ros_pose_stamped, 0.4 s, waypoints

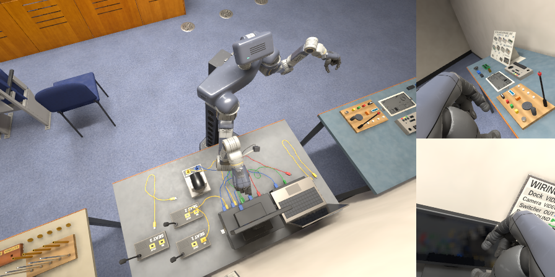R 412 -472 475, 47 -2 -88, 61 -72 34, 18, tips 15 24 124, 15 70 126, 6 44 74, -10 40 66, -21 39 59. L 413 467 478, 47 2 -88, -60 -72 -34, 17, tips 15 -24 124, 16 -69 125, 6 -44 74, -10 -40 66, -21 -39 59. Base. Camera 388 -755 1477, -26 34 -90, 79 62 0
right_pose: {position: {x: 0.4120, y: -0.4716, z: 0.4750}, orientation: {x: 0.901, y: 0.361, z: 0.219, w: 0.099}}
right_gripper: {position: 0.0176}
right_thumb: {thumb_x: 0.0149, thumb_y: 0.0243, thumb_z: 0.1240}
right_index: {index_x: 0.0154, index_y: 0.0698, index_z: 0.1256}
right_middle: {middle_x: 0.0058, middle_y: 0.0440, middle_z: 0.0738}
right_ring: {ring_x: -0.0101, ring_y: 0.0405, ring_z: 0.0658}
right_little: {little_x: -0.0212, little_y: 0.0392, little_z: 0.0594}
left_pose: {position: {x: 0.4125, y: 0.4668, z: 0.4775}, orientation: {x: -0.901, y: 0.360, z: -0.220, w: 0.101}}
left_gripper: {position: 0.0170}
left_thumb: {thumb_x: 0.0153, thumb_y: -0.0244, thumb_z: 0.1242}
left_index: {index_x: 0.0156, index_y: -0.0692, index_z: 0.1253}
left_middle: {middle_x: 0.0060, middle_y: -0.0436, middle_z: 0.0740}
left_ring: {ring_x: -0.0098, ring_y: -0.0401, ring_z: 0.0664}
left_little: {little_x: -0.0213, little_y: -0.0387, little_z: 0.0593}
base: {forward: 0.0000, left: 0.0000, turn_left: 0.000}

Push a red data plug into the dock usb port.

right_pose: {position: {x: 0.4116, y: -0.4708, z: 0.4757}, orientation: {x: 0.901, y: 0.361, z: 0.219, w: 0.099}}
right_gripper: {position: 0.0180}
right_thumb: {thumb_x: 0.0148, thumb_y: 0.0244, thumb_z: 0.1240}
right_index: {index_x: 0.0152, index_y: 0.0700, index_z: 0.1256}
right_middle: {middle_x: 0.0057, middle_y: 0.0439, middle_z: 0.0738}
right_ring: {ring_x: -0.0102, ring_y: 0.0406, ring_z: 0.0658}
right_little: {little_x: -0.0209, little_y: 0.0391, little_z: 0.0594}
left_pose: {position: {x: 0.4119, y: 0.4676, z: 0.4774}, orientation: {x: -0.902, y: 0.359, z: -0.220, w: 0.100}}
left_gripper: {position: 0.0171}
left_thumb: {thumb_x: 0.0154, thumb_y: -0.0242, thumb_z: 0.1242}
left_index: {index_x: 0.0154, index_y: -0.0693, index_z: 0.1253}
left_middle: {middle_x: 0.0059, middle_y: -0.0435, middle_z: 0.0739}
left_ring: {ring_x: -0.0098, ring_y: -0.0401, ring_z: 0.0666}
left_little: {little_x: -0.0216, little_y: -0.0394, little_z: 0.0592}
base: {forward: -0.0508, left: -0.1028, turn_left: -0.223}
